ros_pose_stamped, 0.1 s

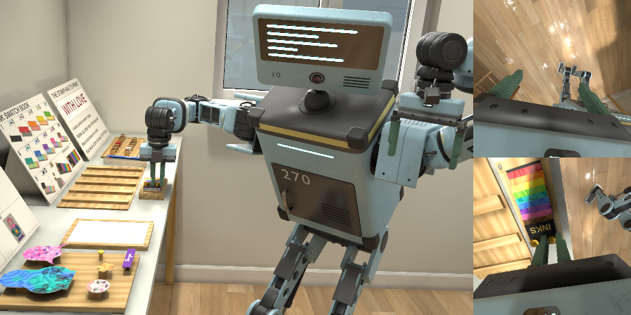R 261 -468 854, 1 0 -100, -64 77 0, 15. L 327 338 1135, 0 0 -100, 0 -100 0, 110. Base. Camera 1310 581 1378, -78 -56 -28, -59 80 7
right_pose: {position: {x: 0.2610, y: -0.4685, z: 0.8542}, orientation: {x: -0.338, y: 0.941, z: 0.000, w: 0.003}}
right_gripper: {position: 0.0155}
left_pose: {position: {x: 0.3268, y: 0.3383, z: 1.1350}, orientation: {x: 1.000, y: 0.000, z: 0.000, w: 0.001}}
left_gripper: {position: 0.1100}
base: {forward: 0.0000, left: 0.0000, turn_left: 0.000}

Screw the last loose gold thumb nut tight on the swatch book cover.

right_pose: {position: {x: 0.2607, y: -0.4683, z: 0.8542}, orientation: {x: -0.354, y: 0.935, z: 0.000, w: 0.003}}
right_gripper: {position: 0.0305}
base: {forward: -0.0001, left: -0.0001, turn_left: 0.000}
